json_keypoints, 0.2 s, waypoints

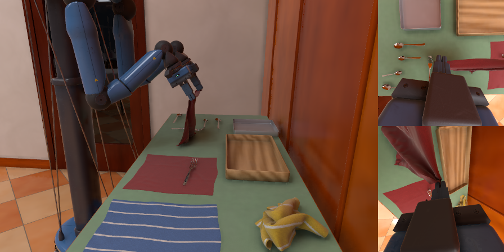R 447 -47 250, 52 2 -86, 86 1 52, 2. L 453 196 251, 52 -1 -86, -17 -98 -10, 2. Base. Camera 597 -1183 468, -14 95 -29, 99 14 -1
{"right": {"points": [385.2, -49.5, 352.5, 437.5, -47.3, 244.0, 456.4, -47.1, 255.4]}, "left": {"points": [390.6, 196.6, 353.4, 450.7, 185.1, 249.6, 454.6, 206.6, 251.8]}, "base": [0.0, 0.0, 0.000]}

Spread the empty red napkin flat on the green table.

{"right": {"points": [400.3, -49.1, 370.8, 459.2, -48.1, 265.7, 477.6, -48.0, 278.4]}, "left": {"points": [401.2, 200.2, 371.7, 467.8, 190.7, 271.7, 471.3, 211.9, 274.3]}, "base": [-0.1, 0.0, 0.000]}
